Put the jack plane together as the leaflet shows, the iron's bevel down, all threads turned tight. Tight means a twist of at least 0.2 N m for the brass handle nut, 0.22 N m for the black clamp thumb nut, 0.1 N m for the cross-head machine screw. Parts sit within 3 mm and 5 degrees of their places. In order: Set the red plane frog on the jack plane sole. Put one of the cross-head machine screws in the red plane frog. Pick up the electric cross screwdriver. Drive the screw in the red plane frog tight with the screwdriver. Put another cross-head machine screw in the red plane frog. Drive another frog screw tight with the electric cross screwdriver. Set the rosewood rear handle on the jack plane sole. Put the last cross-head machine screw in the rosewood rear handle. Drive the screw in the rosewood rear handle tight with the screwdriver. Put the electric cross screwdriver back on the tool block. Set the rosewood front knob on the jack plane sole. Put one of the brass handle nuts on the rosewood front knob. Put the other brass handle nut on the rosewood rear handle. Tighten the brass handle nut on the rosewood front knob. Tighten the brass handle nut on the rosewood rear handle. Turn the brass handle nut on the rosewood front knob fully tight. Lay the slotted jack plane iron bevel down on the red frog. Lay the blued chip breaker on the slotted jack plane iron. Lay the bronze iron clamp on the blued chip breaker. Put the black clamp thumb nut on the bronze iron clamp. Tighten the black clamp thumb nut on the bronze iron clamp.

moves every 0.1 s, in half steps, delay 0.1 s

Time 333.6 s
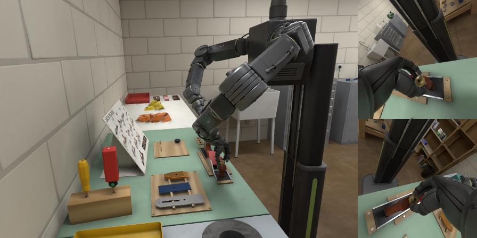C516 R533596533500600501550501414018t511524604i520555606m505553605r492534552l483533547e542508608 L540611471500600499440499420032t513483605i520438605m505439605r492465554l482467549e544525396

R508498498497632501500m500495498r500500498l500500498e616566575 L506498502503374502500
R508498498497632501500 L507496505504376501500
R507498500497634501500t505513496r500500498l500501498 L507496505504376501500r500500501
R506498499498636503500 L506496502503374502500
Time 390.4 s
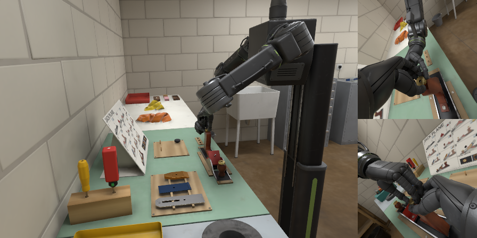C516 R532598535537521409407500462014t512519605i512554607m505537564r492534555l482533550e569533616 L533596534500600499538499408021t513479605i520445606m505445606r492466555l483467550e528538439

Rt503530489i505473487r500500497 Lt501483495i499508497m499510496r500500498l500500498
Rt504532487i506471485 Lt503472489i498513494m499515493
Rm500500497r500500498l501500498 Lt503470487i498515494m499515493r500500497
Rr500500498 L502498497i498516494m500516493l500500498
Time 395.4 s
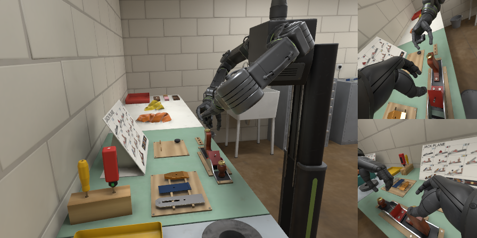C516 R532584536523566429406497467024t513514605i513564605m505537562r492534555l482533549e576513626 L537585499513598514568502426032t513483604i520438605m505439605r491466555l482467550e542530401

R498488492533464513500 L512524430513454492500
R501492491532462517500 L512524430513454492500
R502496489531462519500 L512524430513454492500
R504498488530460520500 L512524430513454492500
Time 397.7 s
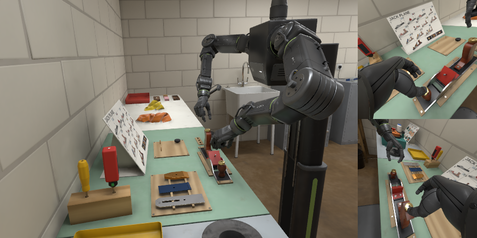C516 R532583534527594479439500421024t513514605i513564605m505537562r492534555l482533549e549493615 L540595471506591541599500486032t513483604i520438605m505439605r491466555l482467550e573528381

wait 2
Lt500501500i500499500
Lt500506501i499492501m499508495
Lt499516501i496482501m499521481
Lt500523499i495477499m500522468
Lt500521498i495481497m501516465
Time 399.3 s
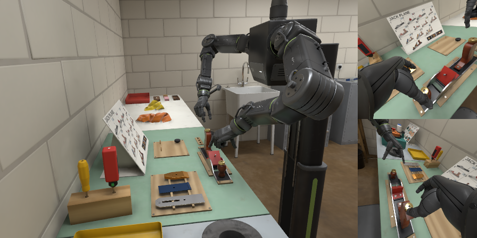C516 R532583534527594479439500421041t512505606i515576607m504540582r492534555l482533549e549493615 L540595471506591541599500486061t512511603i513411604m505464562r491466555l482467550e573528381

Ri504510498m501541515
Rm501523502
hold
hold
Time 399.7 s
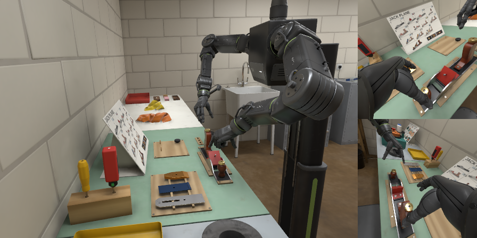C516 R532583534527594479439500421081t513490603i520589604m505588606r492534555l482533549e549493615 L540595471506591541599500486061t512511603i513411604m505464562r491466555l482467550e573528381

R503500492501496503500 L503500499504496501500t500497501i500501501
R504502481502490504500 L503504499509492501500t500492502i500507502
R506504460504480508500 L506508499516484501500t500487501i500512501
R506506441505470511500 L507514497523476501500t500488500i500512500
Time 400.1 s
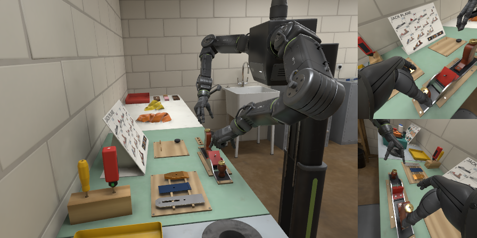C516 R533583531526595481442500418081t512490603i520589604m505589606r492534555l482533549e547494613 L540595472504590544599501490050t513503605i513418606m505464562r491466555l482467550e574529381

R509508426505462513500 L505516496529470503500t500490499i500508499
R508508421505460513500 L505518496531468504500t500491500i500509500
R508504440503468509500 L505514496522476503500t500488500i500512500e538522504
L506508499513486502500t500492500i500508500e548522504
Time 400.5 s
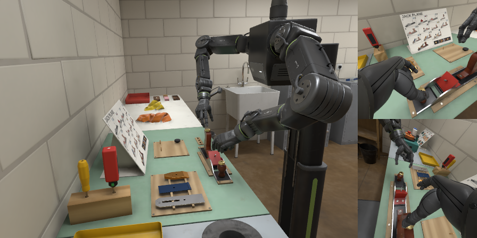C516 R533585520523597489460499408081t512489603i520589604m505589606r492534555l482533549e537495603 L540598471494582557600503506030t513490605i513431606m505464562r491466555l482467550e579532381

L504502501t500500499i500501500e555522504
Lt500498500i500502500e561524506
R503500502 Lt500501500i500501500e565524508
Lt501488499i501514498m500500499r500500499l501500499e567526512
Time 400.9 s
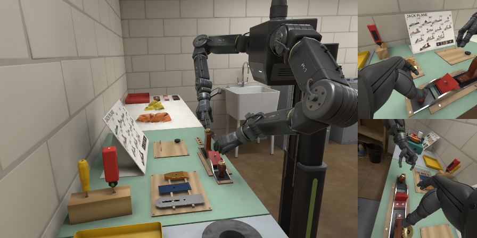C516 R534585519523597490463499407081t512489603i520589604m505589606r492534555l482533549e535494601 L541598472493580559600503508025t513487604i513435605m505464562r491466555l482467550e588535382

Lt500499500i500502500m500499500r501500500l501500500e569526516
Lt500493499i500506499m500500499e573528521
Lt499503501i499495501m500500501l500500501e577528526
R503500499t500506501i500496501m500499499l500499501 L503500499502498501500r499500500e578530532
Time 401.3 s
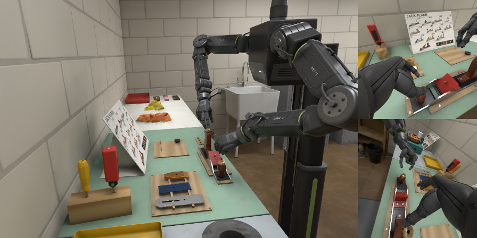C516 R534585518523597490463499407081t512489603i520589604m505589606r492534555l482533549e535494601 L541598471493580559600502508016t513481604i513441605m505463562r492466555l482467550e600539384

R505502479502488504500t500512501i500490501m500493499 L503504499509490501500r499500500e583530538
R507506451504474508500t500516501i500486501m500489500 L504510498519478504500t500501500
R509510426505462513500t500513500i500488500m500487500 L504516498528470505500
R511514413504456515500t500512500i500489500m500487500 L505520496533468505500
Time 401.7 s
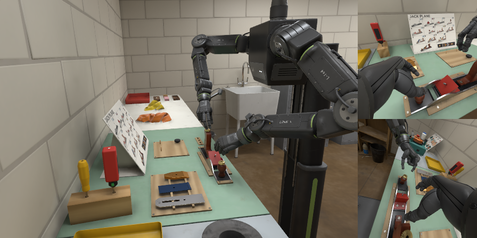C516 R534586513521598493473499404060t513504604i520575605m505579605r492534555l482532550e530494593 L540599472487575565599503517021t512484605i512438606m505464563r491466555l482467550e614544391

R516518406501454516500t500513500i500489500m500488500 L506524495535470505500
R517522405501454516500t500509500i500488500m500488500 L507524497539474507500
R519526402499454516500t500506500i500495500m500490500 L508526498541480511500
R520528400499454516500i500496500m500495500 L507526500544486513500
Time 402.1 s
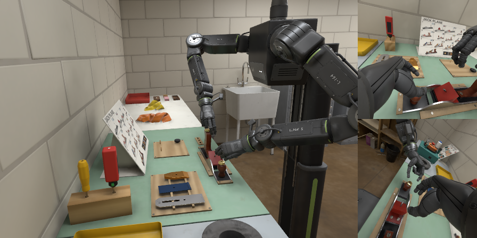C516 R536590498513599499498499400035t513516604i520563606m505564605r492534555l482532550e522494573 L540602471474559576595501531021t512484605i512438606m505464563r491466555l482467550e629548404

R522530398499454516500m501500500 L507528497543490515500
R520532400499454516500t501510498i500493499m500497499r500500499l501501499 L507528497545492516500
R520530404497458515500t500501500i500498500m500499500r500499500l501500500 L505528496543494515500
R517526415497462515500i500501500 L506524499540494516500e509532582
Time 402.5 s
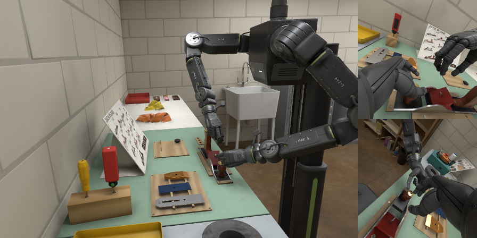C516 R539595482505600501524500403025t513522604i520558605m505561605r492534555l482533550e519494550 L541606471466537587593500536021t512484605i512438606m505464563r491466555l482467550e637553420

R514520434498470511500i500503500 L504518501531496512500e500526560
R511514456497478508500 L503512502522496510500
R507508476t500499500r500501500
hold
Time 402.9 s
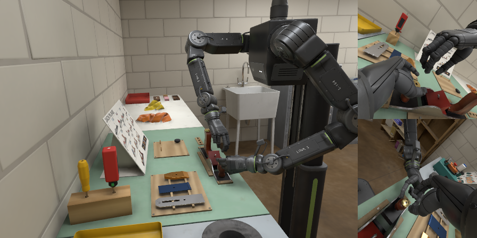C516 R540598473500600500537500407031t513518604i520561605m505562605r492533556l482532550e521494536 L541609471463522590592500538021t512484605i512438606m505464563r491466555l482467550e637557429

L501500503
hold
R502498501
hold
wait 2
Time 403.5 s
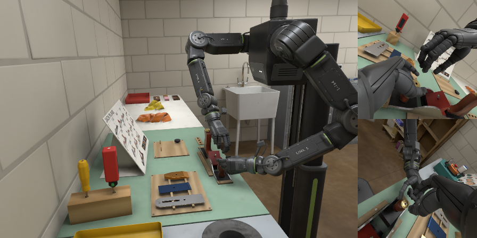C516 R540598472500600500538500407031t512518604i520561605m505562605r492534556l482532550e521494536 L541609471462521590592501538021t512484605i512438606m505464563r491466555l482467550e637557429

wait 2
R502500504
L502498504
R502498504
R502498504
hold
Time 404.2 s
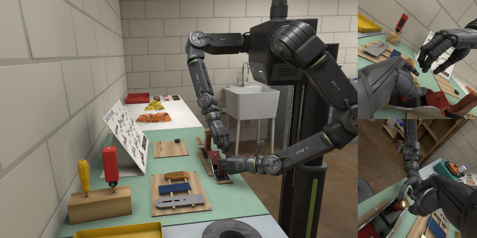C516 R540598473500600500538500407031t512518604i520561605m505562605r492534556l482532550e521494536 L541609471462521590592501538021t512484605i512438606m505464563r491466555l482467550e637557429

L502500501
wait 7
R502506501 L502502501
R502514501 L502506501501502498500
R503530499 L502512501
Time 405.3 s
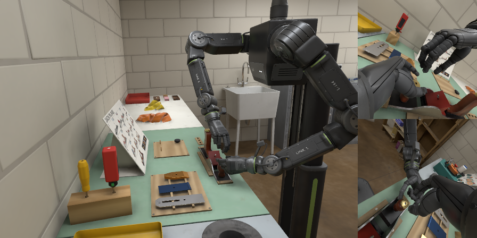C516 R540598473500600500538500407031t512518604i520561605m505562605r492534556l482532550e521495536 L541609471462521590592501538021t512484605i512438606m505464563r491466555l482467550e636557429

R503542499 L501518498
R502550497 L501520498500502500500
R502550497 L501520498500502500500
R503544499502502501500 L501516498
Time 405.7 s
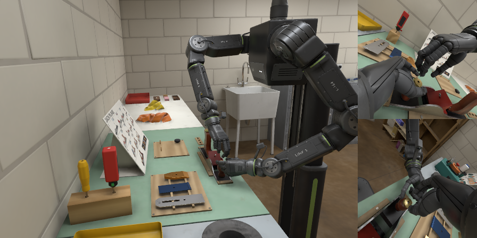C516 R540605472500600500538500407031t512518604i520561605m505562605r492534556l482532550e521502535 L541612471464521591593500537021t512484605i512438606m505464563r491466555l482467550e635559429

R504534501 L500510500
R503524502
R502516501 L502502501
R501508503
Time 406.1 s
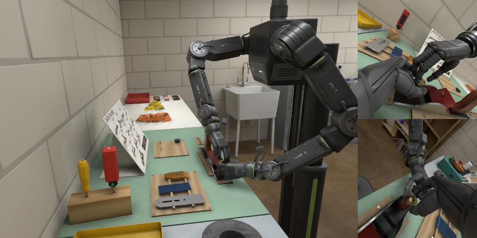C516 R540611472500600501537501407031t512518604i520561605m505562605r492534556l482532550e522506534 L541613470464521591593500537021t512484605i512438606m505464563r491466555l482467550e634559429

hold
hold
hold
Rt500505500i500496500m500496500 Lt500494500i500506500
hold
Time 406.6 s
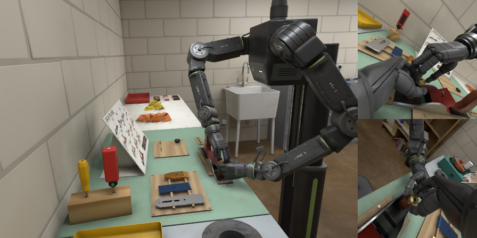C516 R540611472500600501537501407031t512518604i520561605m505561605r492534556l482532550e522507534 L541614470464521591593500537021t512484605i512438606m505464563r491466555l482467550e634559429

Ri500496500m500496500 Li500506500
Rt500504500i500496500m500496500 Lt500495500i500507500
Rt500504500i500496500m500495500 Lt500495500i500502500
Rt500499500i499500500m501500500 Lt501495499i501507498
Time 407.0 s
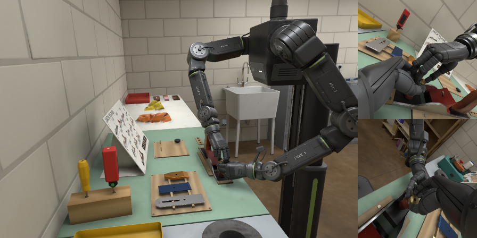C516 R540611472500600501537501407021t513523605i520556605m505556606r492534556l482532550e522507534 L541614470464521591593500537012t512478605i512443606m505464563r491466555l482467550e634559429

Rt501511497i499495499m500495498r500500499l500500499 Lt502484495i503518494m500500498r500500498l500500498
Rt502523492i499490497m500490496r500500497l500500498 Lt503474489i505528487m500500497
Rt503530487i499485495m499486494 Lt503471487i506531485r500500497l501500498
Rt503528488m499486494l501500498 Lt503470487m500500497l501500498
Rt502528488i498485495m499485494r500500498l501500498 Lm500500497r500500498
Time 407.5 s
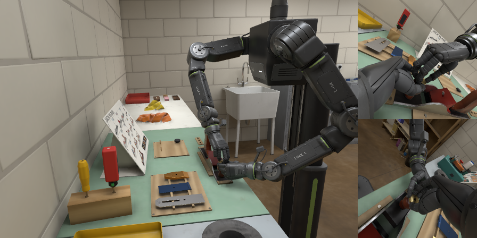C516 R540611472500600501537501407018t514525604i521555605m505556605r492534553l482533548e522507535 L541614470464521591593499537009t513476604i513445605m505463560r492466553l482467548e634559429

Rt501521492i498489496m500488495r500500498 Li506530486r500500498l500500498
R502500501500504500500t501520493i497490497m500489496r500500498l500500498 L502498504500506500500m500500497r500500498l500500498
R502500501500514500500r500500498l500500498 L499498504500516500500
R502500501499524502500i498490497m500490496r500500498 L498498503500526500500m500500497r500500498l500499498
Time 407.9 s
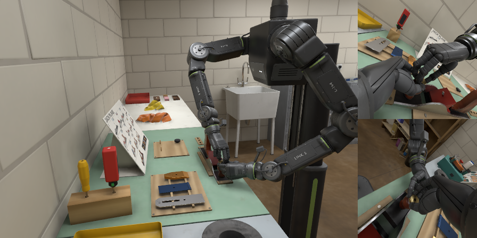C516 R540611472500600501535501406018t513525604i520555605m505555605r492534551l483533546e522508536 L541614470466521592594499535009t512476604i513445605m505463556r492467551l482467546e633559427

R502500501497530501500 L498500503500532500500
R502500501497534501500t501523491i499489497m500489496r500501498l500501498e503566580 L496498502500534500500
R503500502500534500500t502526489i498488496m499488495e510576580 L497498505500536500500t504471487m500499498r500499498l500499498
R503500502500534500500t502529488i498487496m499487495 L497498505500536500500
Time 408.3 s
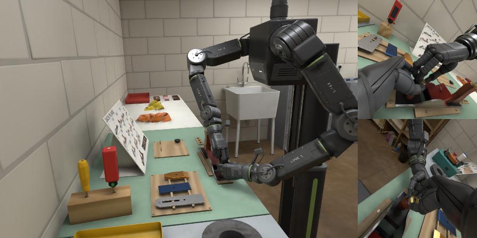C516 R540611472500600500518500402018t513524604i520554605m505555605r492534548l482533544e522517547 L540614470482521596598499518009t512476604i513445605m505463554r492466549l482466544e626559417

R503500502500534500500t503530486i498487495m499486494r499501499l500501499e528586575 L497498505502536501500
R502500501500534500500e536588571 L496498502500536500500
R501500503500534500500t505529487 L497498501500534500500r500499500
R501500503499534502500 L497498501500534500500
